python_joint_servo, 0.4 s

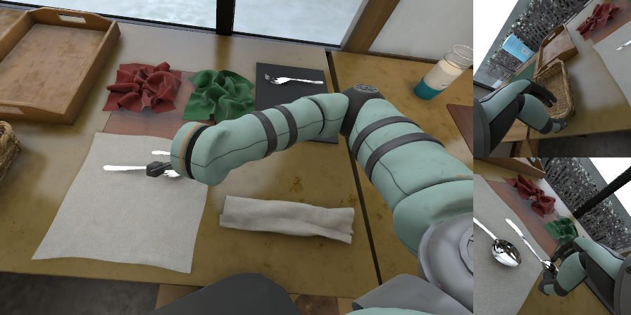R joints 72 44 -67 130 94 -147 169, 447 -101 54, 0 -1 -100, 93 -36 0, 13, tips 14 21 91, 15 56 92, 5 37 53. L joints 25 129 -27 140 70 -36 84, 419 349 142, 0 0 -100, -100 -1 0, 34, tips 13 -16 104, 18 -63 105, 3 -62 105. Torso joints 153. Base. Head -23 46. Camera 192 -30 497, 44 -27 -85, -38 -92 10
right.servo_j([1.255, 0.761, -1.164, 2.263, 1.643, -2.571, 2.945])
right.gripper.move(0.013)
right.move_thumb(0.014, 0.021, 0.091)
right.move_index(0.015, 0.056, 0.092)
right.move_middle(0.005, 0.037, 0.053)
left.servo_j([0.440, 2.252, -0.480, 2.436, 1.230, -0.632, 1.462])
left.gripper.move(0.034)
left.move_thumb(0.013, -0.016, 0.104)
left.move_index(0.018, -0.063, 0.105)
left.move_middle(0.003, -0.062, 0.105)
torso.move(0.153)
base.move(0.000, 0.000, 0.000)
head.move(-0.399, 0.799)

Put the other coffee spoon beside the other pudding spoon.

right.servo_j([1.822, 0.579, -1.674, 2.068, 1.645, -2.017, 3.023])
right.gripper.move(0.000)
right.move_thumb(0.012, 0.024, 0.090)
right.move_index(0.016, 0.048, 0.088)
left.servo_j([0.431, 2.240, -0.477, 2.434, 1.220, -0.638, 1.468])
left.move_thumb(0.013, -0.017, 0.104)
left.move_index(0.018, -0.062, 0.105)
torso.move(0.155)
head.move(-0.397, 0.800)
